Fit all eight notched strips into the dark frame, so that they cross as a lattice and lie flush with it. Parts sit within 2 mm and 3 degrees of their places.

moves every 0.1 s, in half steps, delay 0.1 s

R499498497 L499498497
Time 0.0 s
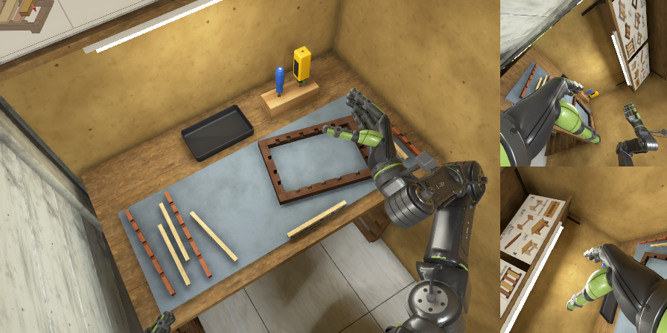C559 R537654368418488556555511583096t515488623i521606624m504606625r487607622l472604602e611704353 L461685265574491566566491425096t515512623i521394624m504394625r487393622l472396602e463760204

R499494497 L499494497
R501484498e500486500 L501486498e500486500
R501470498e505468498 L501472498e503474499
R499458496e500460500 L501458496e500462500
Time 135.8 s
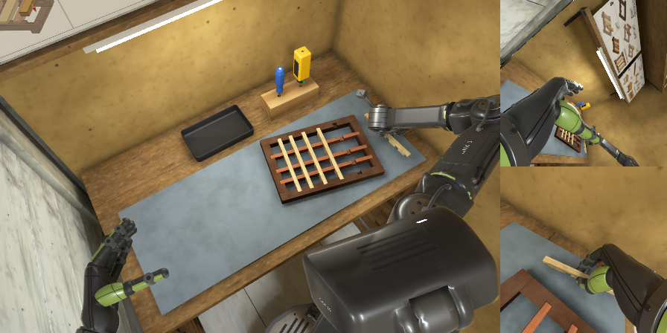C559 R593760432493599515586499551007t515536624i523557626m507558625r490540561l479540555e621669369 L448651297575491565565491424096t515512623i521394624m504394625r487393622l472396602e450726236

R486442491501502496500t502516494r500501497l500501498
R471444486504506493500
R448458480505510491500
R429476474504516493500r499501498l500501498
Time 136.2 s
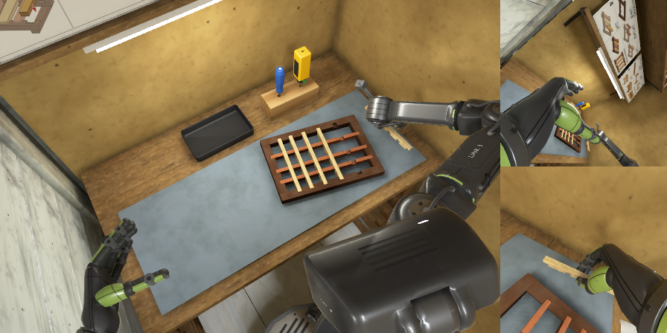C559 R590748430495599516587496550007t514536624i523557626m506558625r490541558l479540553e624668366 L449651297575491565565491424096t515512623i521394624m504394625r487393622l472396602e450726236

R415492469501518498500
R414502467497518503500
R420514469498518506500r500502499
R433522473497516508500
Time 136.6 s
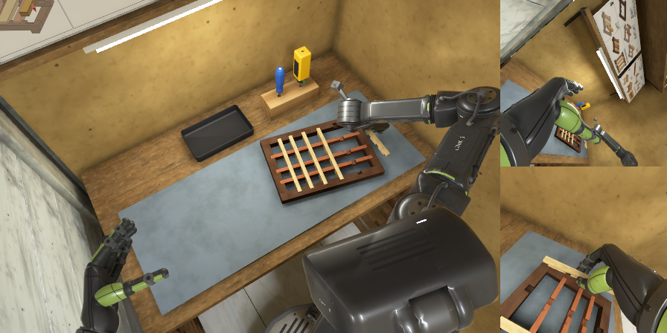C559 R573746424499598517592494538007t514536624i523557626m506558625r490542556l478541551e612668376 L448651297575491566565491424096t515512623i521394624m504394625r487393622l472396602e450726236

R454526480497510508500
R471528486498506506500
R486522491
R497512497
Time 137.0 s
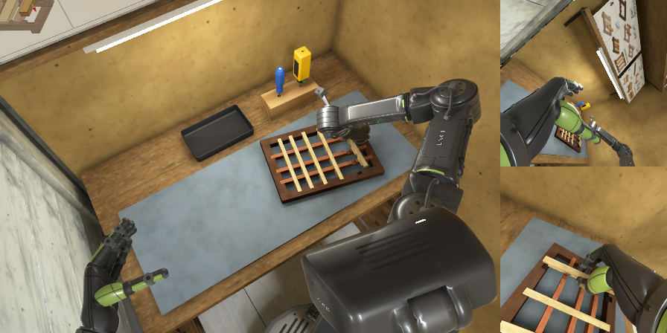C559 R561752420496599516595499530007t514536624i523557626m506558625r490543556l478541551e602670382 L448651297575491565565491424096t515512623i521394624m504394625r487393622l472396602e450726236

R501504498
hold
hold
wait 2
R499504497502504501500
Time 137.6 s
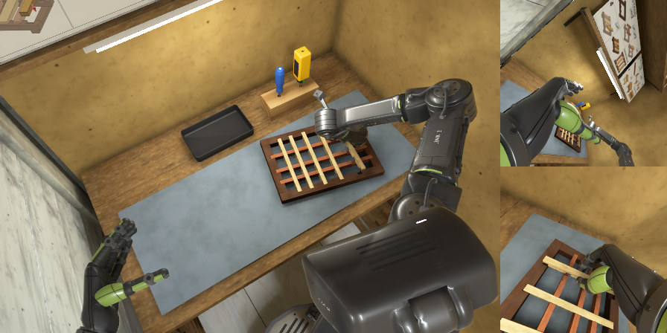C559 R561754420496599516595499530007t514536624i523557626m506558625r490543556l478541551e601670382 L449651297575491565565491424096t515512623i521394624m504394625r487393622l472396602e450726236

R497510497504508499500
R497508497
hold
R501502496
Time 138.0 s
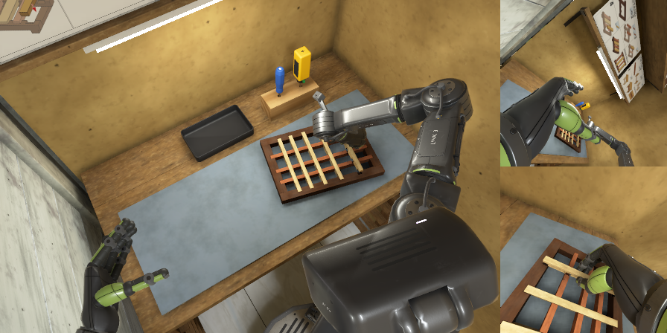C559 R560756420497598518596498526007t514536624i523557626m506558625r490543556l478541551e598671383 L448651297575491566565491424096t515512623i521394624m504394625r487393622l472396602e450726236

R501504496
R501504498
R503502499
hold
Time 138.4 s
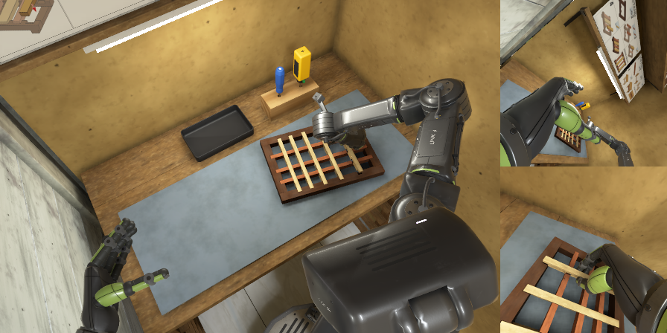C559 R560757420497598518596498526007t514536624i523557626m506558625r490543556l478541551e598671383 L449651297575491565565491424096t515512623i521394624m504394625r487393622l472396602e450726236

R503498499502502501500
R501500498
R499500496502500501500
R499500496
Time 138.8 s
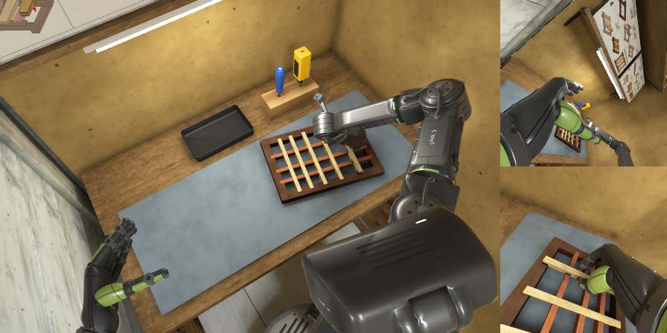C559 R560758420497598519597499525007t514536624i523557626m506558625r490543556l478541551e598671383 L448651297575491565565491424096t515512623i521394624m504394625r487393622l472396602e450726236

R501498498
hold
hold
R501500498
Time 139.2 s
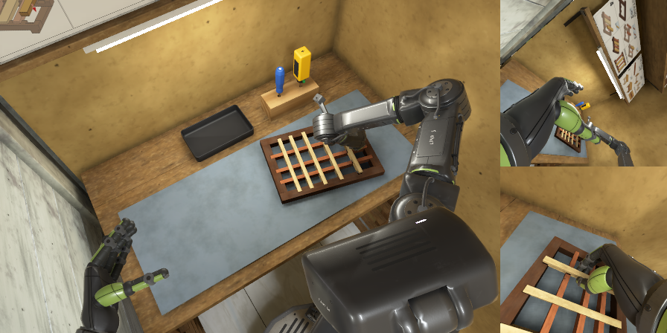C559 R560758420496598519597499526007t514536624i523557626m506558625r490543556l478541551e598672383 L448651297575491565565491424096t515512623i521394624m504394625r487393622l472396602e450726236

R500502500501500498500
R498502499
R499502497
R501502496
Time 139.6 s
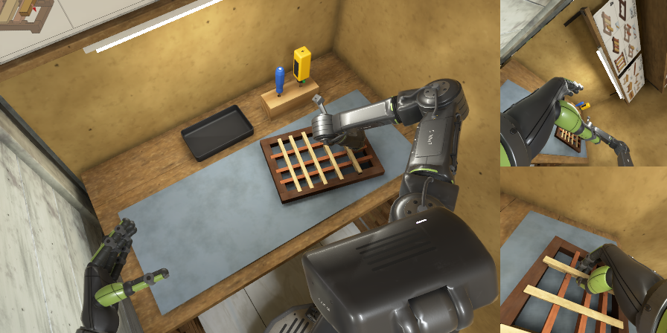C559 R560759420497598519597498526007t514536624i523557626m506558625r490543556l478541551e597672384 L448651297575491566565491424096t515512623i521394624m504394625r487393622l472396602e450726236

R502502494
hold
R501500496
R501500498t503516495i499491497l500501500
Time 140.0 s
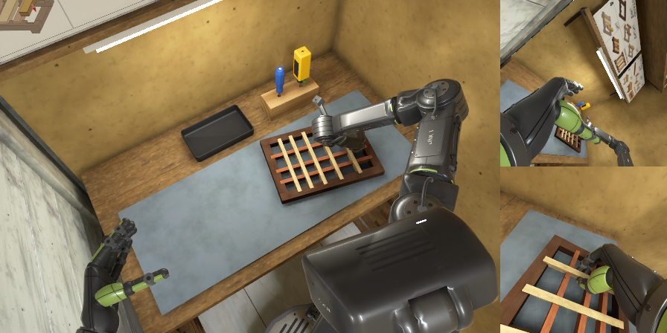C559 R560760420497598519597498526007t514536624i523557626m506558625r490543556l478541551e597672384 L448651297575491566565491424096t515512623i521394624m504394625r487393622l472396602e450726236

R501502498
R501504498
R501504498
R501504498
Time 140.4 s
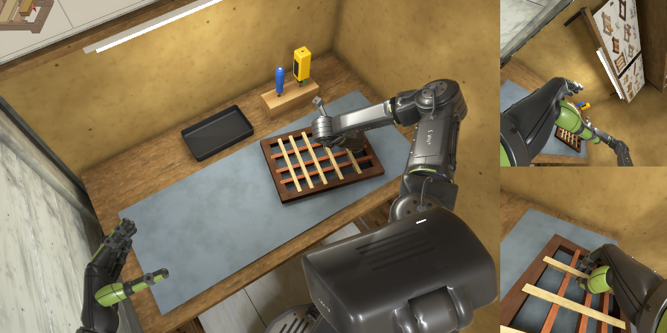C559 R560761420497598519597498526007t515536624i524557626m506558625r490543556l478542551e596672384 L448651297575491565565491424096t515512623i521394624m504394625r487393622l472396602e450726236

R501502498
R501502498
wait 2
Rt501508498i499496499m500496499
R501500498t501500500i500499500m500499500
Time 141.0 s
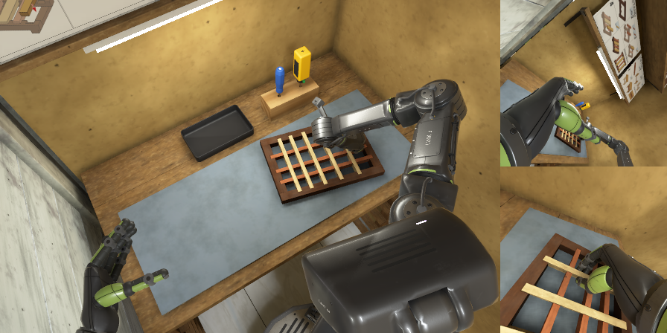C559 R560762420497598519597498526008t515535625i524558626m506558625r490543556l478542551e596673384 L448651297575491565565491424096t515512623i521394624m504394625r487393622l472396602e450726236

Rt500498500i500502500m500502500
Rt500496500i500504500m500504500
hold
Rm500502500
Ri500502500r500499502l500499501
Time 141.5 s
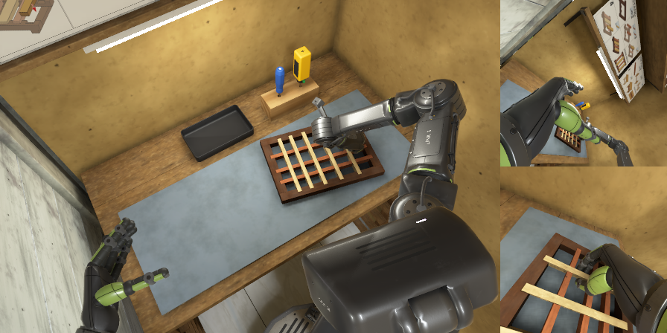C559 R560762420497598519597498526016t515531625i524561626m506562625r490543556l478542551e596673384 L448651297575491565565491424096t515512623i521394624m504394625r487393622l472396602e450726236

Rr500498506l501497503
R501494498r500498504l501498506
R501486498i499500499r500498507l501499504
R499474496l500500502
R499456496r500499505l500500502
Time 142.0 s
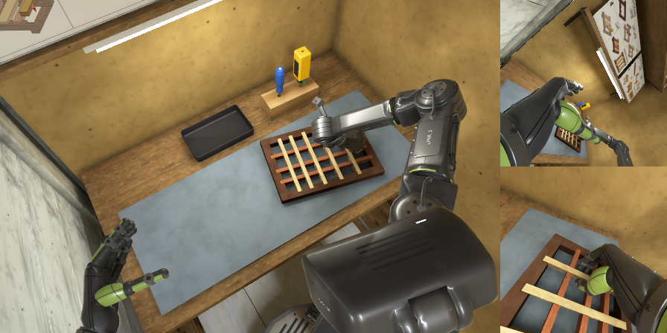C559 R560761420497598519597498526016t515531625i524563626m506562625r490541561l479540556e596672384 L448651297575491566565491424096t515512623i521394624m504394625r487393622l472396602e450726236

R497442495500498500500r500500502
R489430488503494499500
R477424480504490499500t500494500i500506500m500506500l500500502
R463428466506486500500t500482500i500518500m500518500
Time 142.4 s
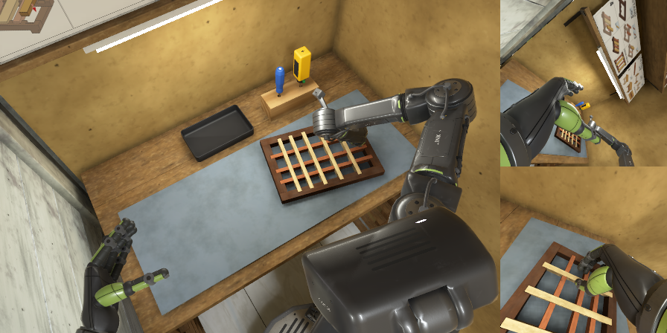C559 R559749419497598520596497528016t515531625i523562625m506562625r490540566l478540558e601670382 L449651297575491565565491424096t515512623i521394624m504394625r487393622l472396602e450726236

R450432456509480499500t500476500i500524501m500522501
R441434450511474499500i500519500m500519500
R438436447513474500500e474488514
R438438445513474500500e465488518
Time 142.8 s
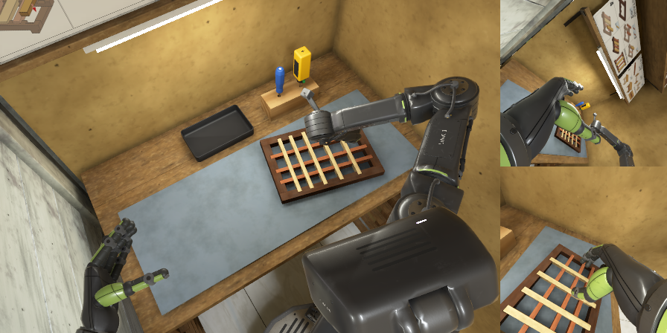C559 R549734410494597525591495542060t515509625i523585626m506584626r490540566l478540559e601668382 L448651297575491565565491424096t515512623i521394624m504394625r487393622l472396602e450726236

R439440448512474502500l501499500e458484518 Le498500499
R441444449509474503500e453468516 Le496500499
R446446452509476503500e449448514
R446444452510476501500e443440512
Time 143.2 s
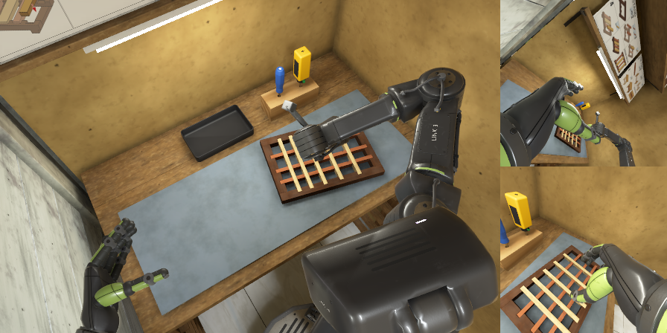C559 R534719398486593533579491560067t515506625i523588625m506588625r490540566l479539559e589660387 L448651297575491565565491424096t515512623i521394624m504394625r487393622l472396602e449726236

R441440449509474503500e434438507
R438438445509472503500e432436502
R438438445509472505500e430434493
R438440445511472506500e433424486
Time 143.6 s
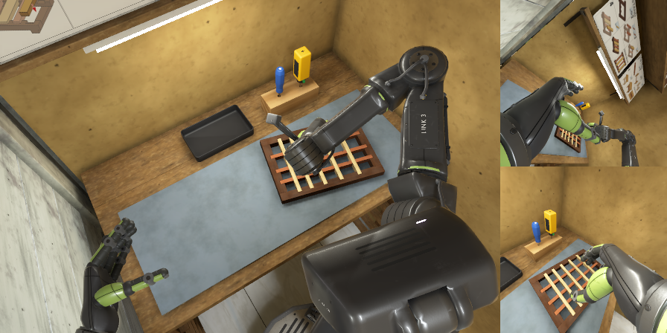C559 R522708389478591536568487572067t515506625i523588625m506588625r490540566l479539559e578650388 L448651297575491565565491424096t515512623i521394624m504394625r487393622l472396602e449725236

R440438446511472506500e436416476
R440438446508472507500e446418467
R438438445508472507500e453416459
R438438447508472507500e459424452
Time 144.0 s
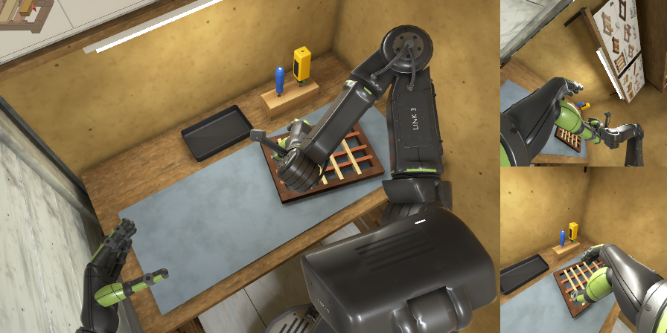C559 R506693376465586537550483585067t515506625i523588625m506588625r490540566l479539559e561627380 L448651297575491565565491424096t515512623i521394624m504394625r487393622l472396602e449726236

R439438448508472507500e469444460
R441438449508470509500e477460469
R441438450508470509500e484452461
R439438450507472511500e490448454
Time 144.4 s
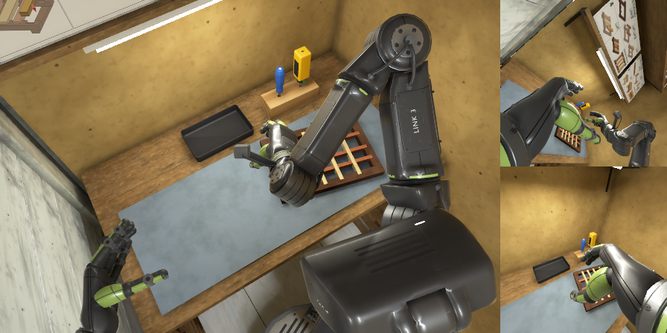C559 R494681365454582535534480592067t515506625i523588625m506588625r490540566l479539559e556619373 L448651297575491565565491424096t515512623i521394624m504394625r487393622l472396602e449726236

R439438448507472511500e491462463
R446442452506472508500e493478477
R453448459506476508500
R463460471504482508500
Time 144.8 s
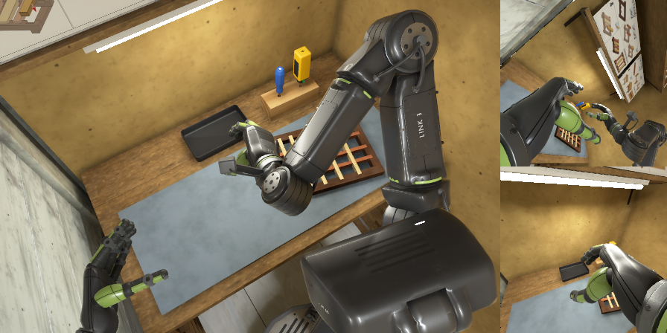C559 R480667354443577528515477596067t515506625i523588625m506588625r490540566l479539559e554610365 L448651296575491565565491424096t515512623i521394624m504394625r487393622l472396602e449726236

R477474482503488505500
R491486490501492504500
R499494496
hold
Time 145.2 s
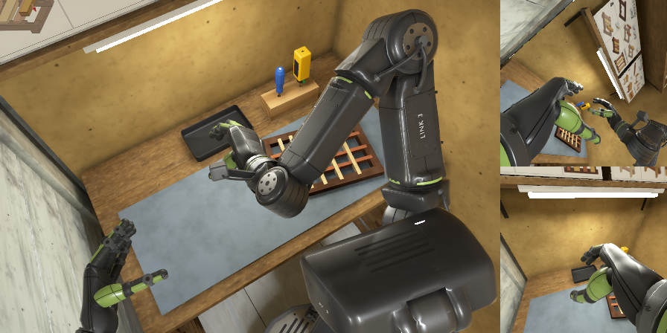C559 R473661349437574523506475597067t515506625i523588625m506588625r490540566l479539559e553608364 L448651297575491565565491424096t515512623i521394624m504394625r487393622l472396602e450726236

hold
hold
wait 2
R504500499
hold
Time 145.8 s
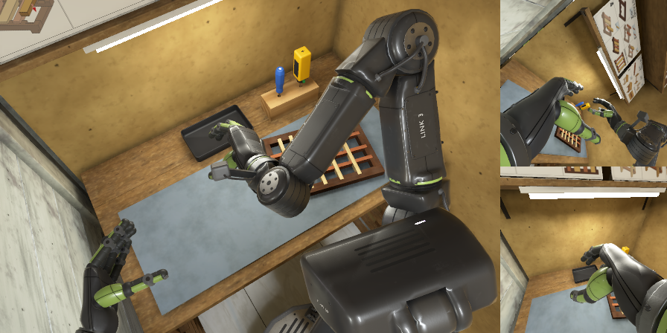C559 R474661349437574523506475597067t515506625i523588625m506588625r490540566l479539559e553608364 L448651297575491565565491424096t515512623i521394624m504394625r487393622l472396602e450726236

hold
hold
hold
hold
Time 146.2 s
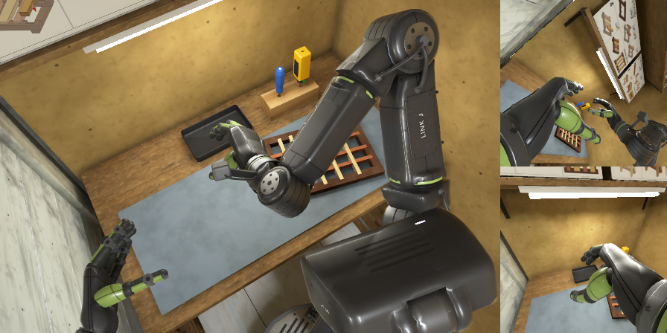C559 R474662349437574523506475597067t515506625i523588625m506588625r490540566l479539559e553609364 L448651297575491565565491424096t515512623i521394624m504394625r487393622l472396602e450726236

hold
hold
hold
hold
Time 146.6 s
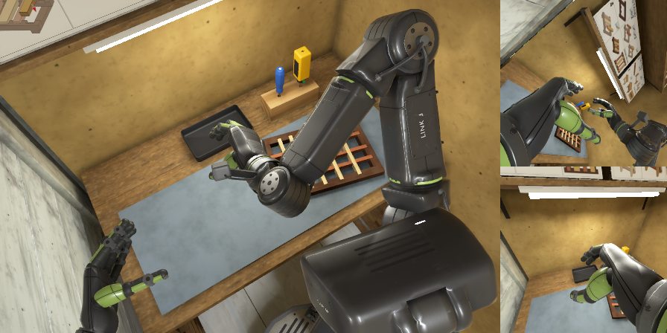C559 R474662349437574523506475597067t515506625i523588625m506588625r490540566l479539559e553609364 L448651297575491565565491424096t515512623i521394624m504394625r487393622l472396602e450726236

done
